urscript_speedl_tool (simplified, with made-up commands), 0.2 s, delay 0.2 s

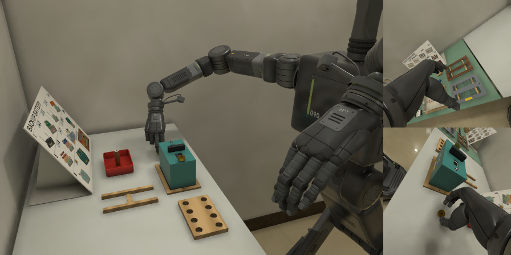R -127 588 1085, 0 100 0, 5 0 -100, 35, tips 15 22 124, 24 72 125, 6 72 125, -10 40 66, -21 39 59. L 183 287 395, 0 100 0, 91 0 42, 96, tips 15 12 123, 21 -106 124, 4 -106 125, -13 -107 122, -28 -104 102. Base. Camera 627, 0 42 91, 100 0 0

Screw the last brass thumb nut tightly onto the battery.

right: speedl(in_tool([-0.002, 0.001, 0.047, 0.00, 0.00, 0.00]), a=5)
right: rq_move(162)
right: set_thumb([0.000, 0.000, 0.000])
right: set_index([0.000, 0.000, 0.000])
right: set_middle([0.000, 0.000, 0.000])
right: set_ring([0.000, 0.000, 0.000])
right: set_little([0.000, 0.000, 0.000])
left: speedl(in_tool([0.000, 0.000, 0.000, 0.00, 0.00, 0.00]), a=5)
left: rq_move(0)
left: set_thumb([0.000, 0.000, 0.000])
left: set_index([0.000, 0.000, 0.000])
left: set_middle([0.000, 0.000, 0.000])
left: set_ring([0.000, 0.000, 0.000])
left: set_little([0.000, 0.000, 0.000])
set_base([0.000, 0.000, 0.00])
